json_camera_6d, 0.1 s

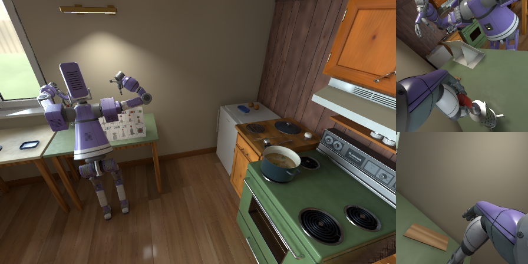R -756 -402 1847, -9 75 66, -40 -63 66, 96, tips 15 -12 123, 21 106 124, 4 106 125, -13 107 122. L -1320 -264 1926, -2 84 54, -100 -6 5, 22, tips 16 -28 124, 24 -66 125, 6 -64 125, -10 -43 56. Base. Camera 1039, 2 -85 -53
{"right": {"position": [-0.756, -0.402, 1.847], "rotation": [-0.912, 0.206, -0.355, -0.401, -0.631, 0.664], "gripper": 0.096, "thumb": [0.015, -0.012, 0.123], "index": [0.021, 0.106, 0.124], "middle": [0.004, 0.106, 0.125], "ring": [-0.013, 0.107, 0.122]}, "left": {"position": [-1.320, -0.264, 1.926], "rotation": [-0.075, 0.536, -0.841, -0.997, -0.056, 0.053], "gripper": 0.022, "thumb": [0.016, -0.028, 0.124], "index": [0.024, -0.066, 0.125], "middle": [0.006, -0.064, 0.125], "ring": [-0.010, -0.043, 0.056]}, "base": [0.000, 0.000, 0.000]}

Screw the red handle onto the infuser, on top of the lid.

{"right": {"position": [-0.757, -0.403, 1.848], "rotation": [-0.912, 0.206, -0.355, -0.401, -0.631, 0.664], "gripper": 0.096, "thumb": [0.015, -0.012, 0.123], "index": [0.021, 0.106, 0.124], "middle": [0.004, 0.106, 0.125], "ring": [-0.013, 0.107, 0.122]}, "left": {"position": [-1.320, -0.262, 1.928], "rotation": [-0.074, 0.532, -0.844, -0.997, -0.056, 0.052], "gripper": 0.023, "thumb": [0.016, -0.027, 0.124], "index": [0.024, -0.067, 0.125], "middle": [0.005, -0.065, 0.125], "ring": [-0.010, -0.043, 0.056]}, "base": [0.000, 0.000, 0.000]}
